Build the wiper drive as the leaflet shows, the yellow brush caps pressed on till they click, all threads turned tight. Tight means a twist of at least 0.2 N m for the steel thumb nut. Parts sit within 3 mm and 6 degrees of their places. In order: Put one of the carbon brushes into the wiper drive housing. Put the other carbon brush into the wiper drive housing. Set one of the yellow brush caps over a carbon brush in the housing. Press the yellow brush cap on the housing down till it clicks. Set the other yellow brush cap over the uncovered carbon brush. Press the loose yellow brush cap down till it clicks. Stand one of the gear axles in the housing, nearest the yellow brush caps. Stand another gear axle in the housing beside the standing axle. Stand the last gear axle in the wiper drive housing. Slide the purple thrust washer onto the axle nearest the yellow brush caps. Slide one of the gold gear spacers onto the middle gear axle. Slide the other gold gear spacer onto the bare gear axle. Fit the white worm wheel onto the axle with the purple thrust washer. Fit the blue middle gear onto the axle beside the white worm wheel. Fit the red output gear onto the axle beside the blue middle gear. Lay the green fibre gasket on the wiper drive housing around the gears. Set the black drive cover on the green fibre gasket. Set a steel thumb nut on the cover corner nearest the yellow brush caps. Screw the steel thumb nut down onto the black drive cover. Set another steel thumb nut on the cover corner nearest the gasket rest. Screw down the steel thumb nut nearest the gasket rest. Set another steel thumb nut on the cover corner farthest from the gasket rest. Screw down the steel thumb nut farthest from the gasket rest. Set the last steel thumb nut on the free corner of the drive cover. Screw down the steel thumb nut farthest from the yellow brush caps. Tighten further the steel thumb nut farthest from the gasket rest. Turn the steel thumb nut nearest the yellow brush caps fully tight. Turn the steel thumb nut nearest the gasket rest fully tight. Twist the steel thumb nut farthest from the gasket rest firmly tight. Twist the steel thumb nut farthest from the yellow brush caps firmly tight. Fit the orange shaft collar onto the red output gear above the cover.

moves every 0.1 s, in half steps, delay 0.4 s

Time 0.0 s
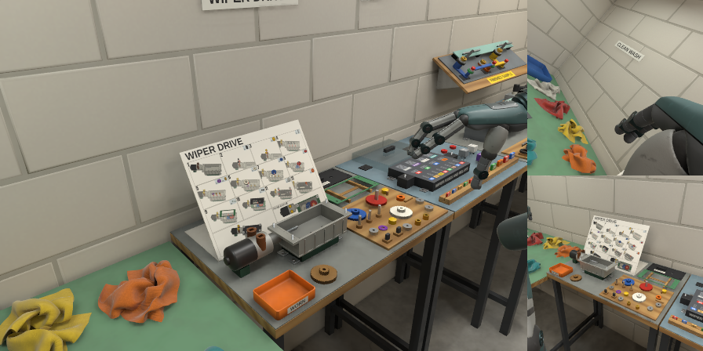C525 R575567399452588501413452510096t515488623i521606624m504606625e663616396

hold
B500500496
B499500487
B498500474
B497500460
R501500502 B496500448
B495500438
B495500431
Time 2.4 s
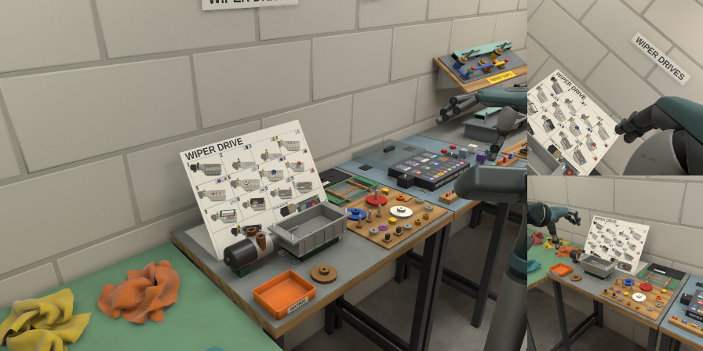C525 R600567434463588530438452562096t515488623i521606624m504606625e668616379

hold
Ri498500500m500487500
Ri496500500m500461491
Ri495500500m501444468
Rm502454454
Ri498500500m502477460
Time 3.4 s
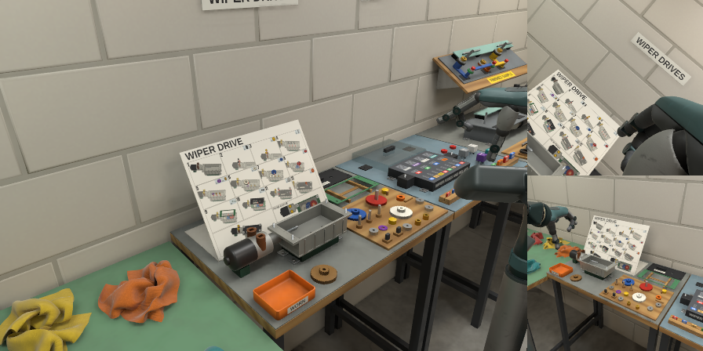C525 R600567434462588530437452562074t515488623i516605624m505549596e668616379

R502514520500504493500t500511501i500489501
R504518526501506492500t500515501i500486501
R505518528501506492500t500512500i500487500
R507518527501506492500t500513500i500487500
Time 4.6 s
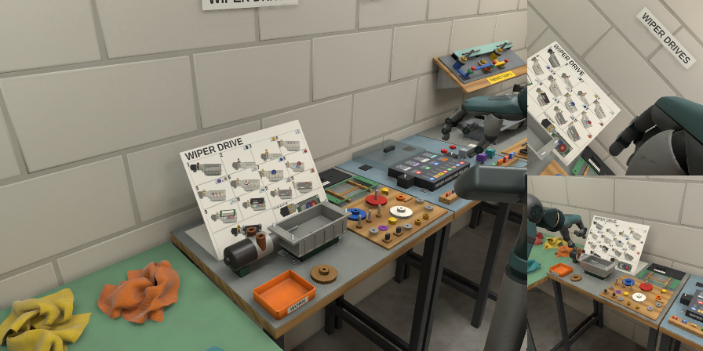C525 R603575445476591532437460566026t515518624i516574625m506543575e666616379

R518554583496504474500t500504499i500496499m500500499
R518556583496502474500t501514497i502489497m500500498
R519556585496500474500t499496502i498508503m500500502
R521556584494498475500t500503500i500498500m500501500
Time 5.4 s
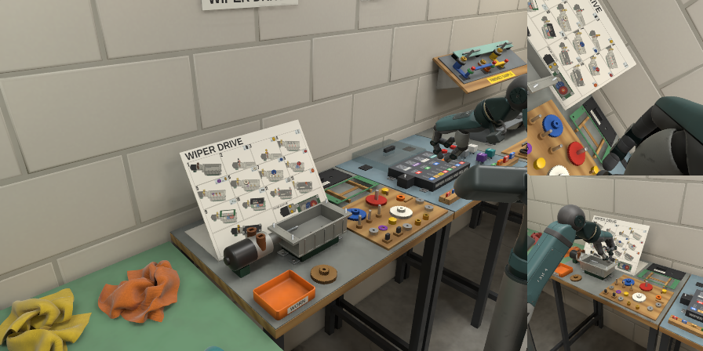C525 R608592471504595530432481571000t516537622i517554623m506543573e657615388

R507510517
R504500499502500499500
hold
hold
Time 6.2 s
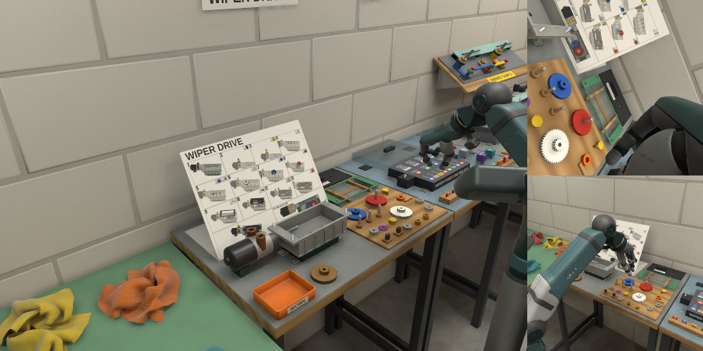C525 R614606491523594525426500567008t515530624i515563625m506544575e651615400

Re505484489
Re507476483
Re510468476
Re510468476
Re510468476
Re510468476
Re510468476
Re510468476
Re510468476
Re510468476
Re510468476
Re510468476
Re510468476
Re510468476
Re510468476
Re510468476
Re510468476
Re510468476
Re510468476
Re510468476
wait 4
Re503492493
Re505486489
R500502500e507480483
Re510470476
Re510470476
Re509472479
Re509468479
Re509468479
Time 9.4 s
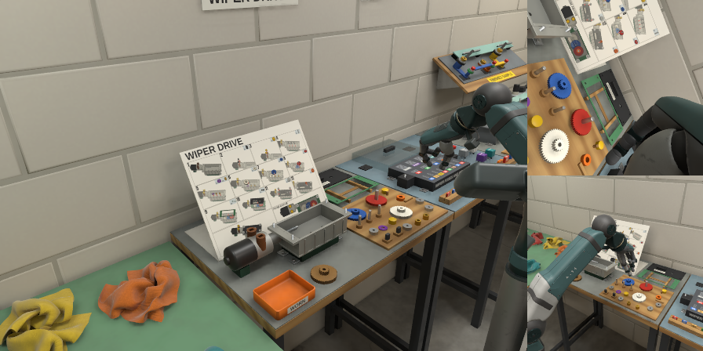C525 R613606491523594525426500568008t515530624i515563625m506544575e652614399

Re509468479
Re509468479
Re509468479
Re511468477
Re511468477
Re511468477
Re511468477
Re511468477
Re511468477
Re511468477
Re511468477
Re511468477
Re511468477
Re511468477
Re511468477
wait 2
R479524488495504506500
R457548474490508514500
R440564464487510519500
R436568462485512520500
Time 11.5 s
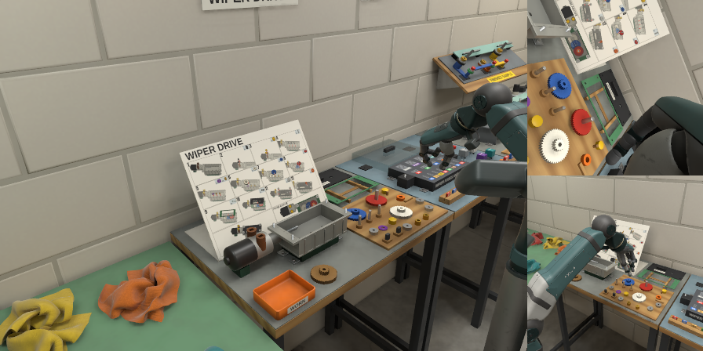C525 R614606491523594525426500568008t515530624i515563625m506544575e652613398

R432570463482514520500
R432570460482514520500
R429572460481514518500
R432570460481514518500
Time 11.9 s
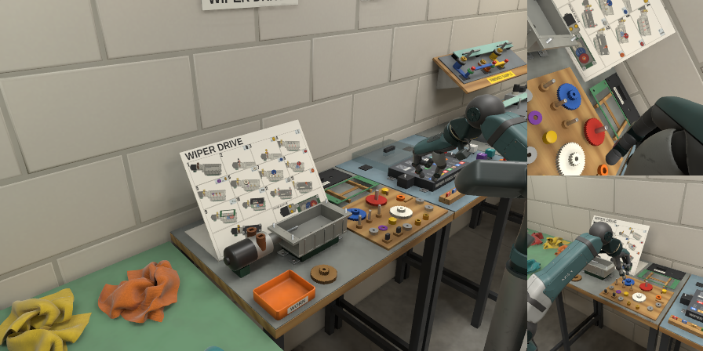C525 R608613488518596520429498570008t515530624i515563625m506544575e654612392

R437566464482514516500
R448554468485512513500
R469530481491508509500
R487510492
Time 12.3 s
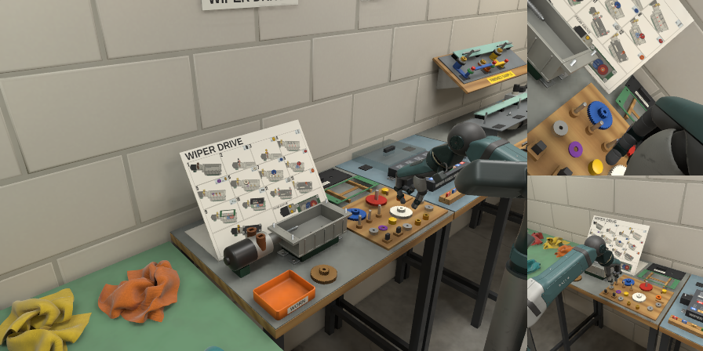C525 R592630478504600506437498578008t515530624i515563625m506544575e657612388

hold
hold
R495512503
R491524509500498500500t500505500i500496500
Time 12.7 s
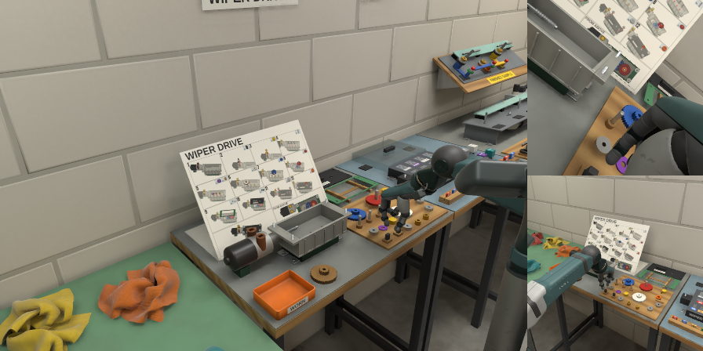C525 R582641473495600495444501583008t515530624i515563625m506544575e658612387

R493532507
R498530501t500505500i500496500
R500520500t500504500i500496500
R500508500t500504500i500496500
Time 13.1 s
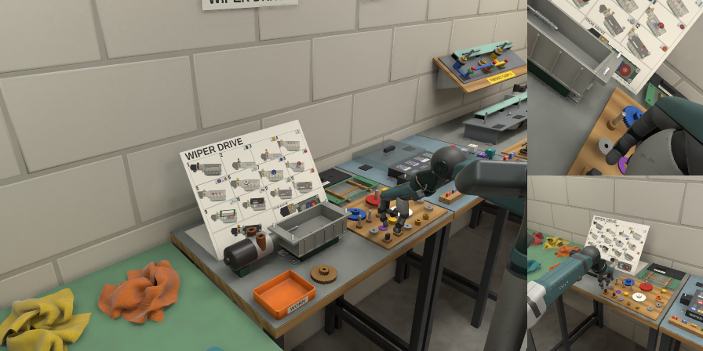C525 R581642472494600495444501583008t515530624i515563625m506544575e658612387

Rt500504500i501495500
R500500500500500500500t500501500i500499500
R500500500t501505498i501494498m500500498
Rt501510496i502490496m500500497
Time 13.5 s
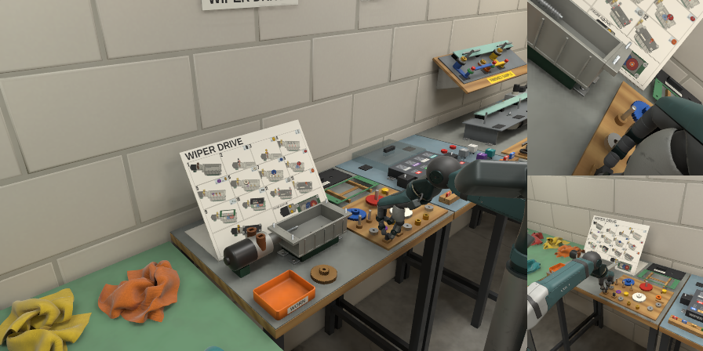C525 R580648473495600495444501583000t515536624i516559625m506544575e658612387

R500494500t501513495i502488495m500500497
R500472500m500500497
R499444498i502488496m500500497
R488420497500496500500m500500497
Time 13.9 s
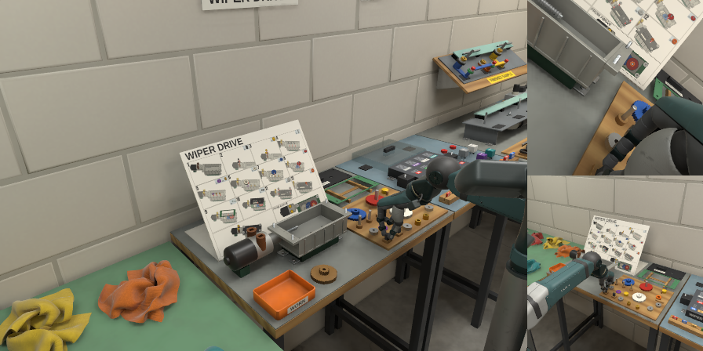C525 R580648473495600495444501583000t515537625i516557626m506544574e658612387

R469410495500492500500m500500497
R437428491500486500500
R410454484500482500500t502512496m500500497
R392476479500480500500
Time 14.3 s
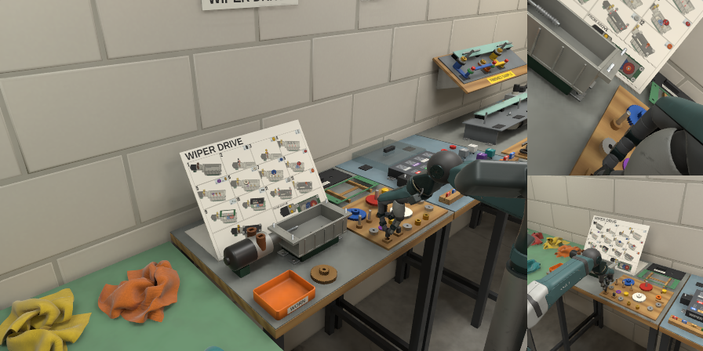C525 R580642473494600495444501583000t515538624i516556625m506544570e657612388

R388486477500480500500m500500497
R385492477500480500500
R385492477500482500500m500501498
R387492476500484503500
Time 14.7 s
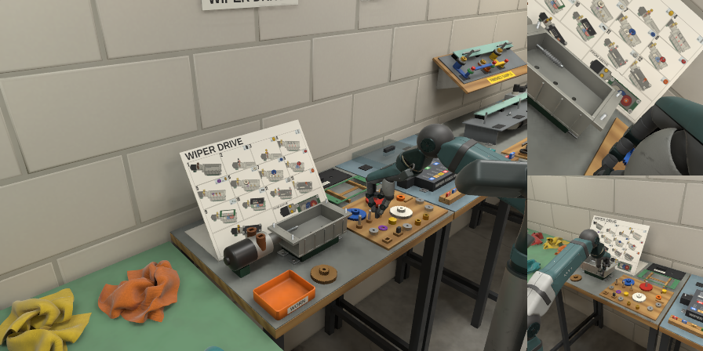C525 R569627472495600495437501577000t515538624i517556626m506544567e649613397

R390492478500484503500
R412492480501488502500
R433494486500492500500
R463496490500496500500e418570539
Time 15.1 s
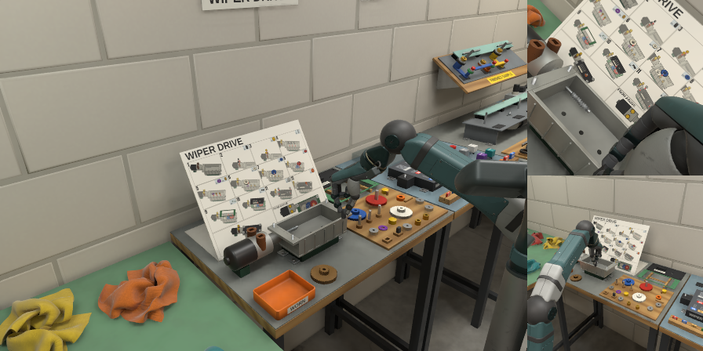C525 R546625468497600494426502567000t515538624i517556626m506544564e633617408

R481502494500498500500e458540520
R498496494e490510503
Re500502500
hold
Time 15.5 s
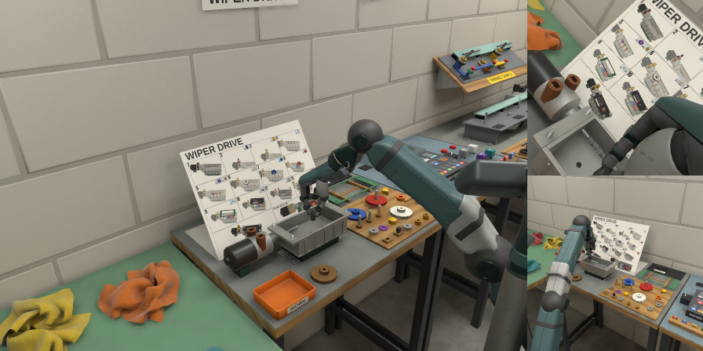C525 R528623464497600494420501561000t515538624i517556626m506545564e611630418

hold
hold
Re513486493
R500500500e527468483
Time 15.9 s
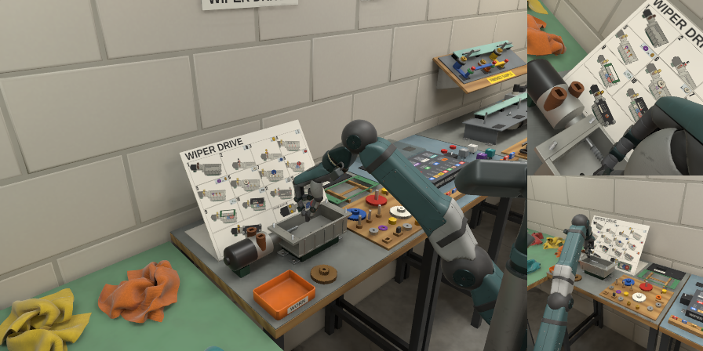C525 R525623463497600494420501560000t515538624i517556626m506545564e605635420

Re541448475
Re543444474
Re545438473
Re551426468
R502500499e538448478
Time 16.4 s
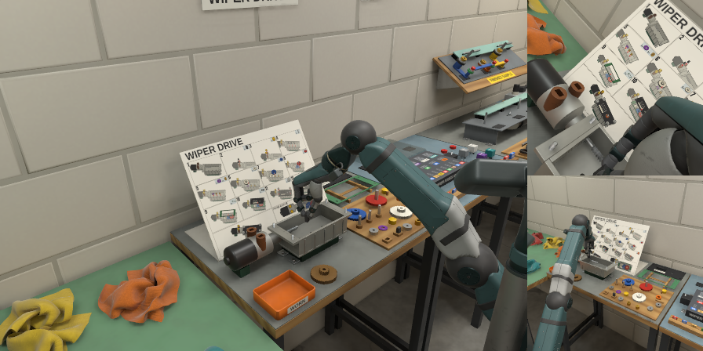C525 R525624464497600494420501560000t515538624i517556626m506545564e607633419

Rt503512496m500500499e565402461
Re551418468
Re533446481
Re532446482
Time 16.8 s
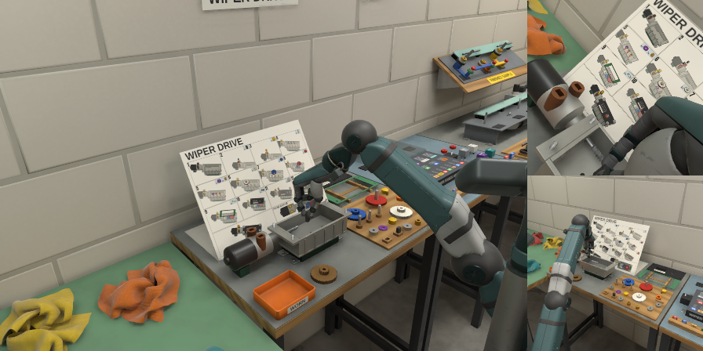C525 R525624463497600494420501560000t515538624i517556626m506545564e609631418

Re533444481
Re533444481
Re533444481
Re533444481
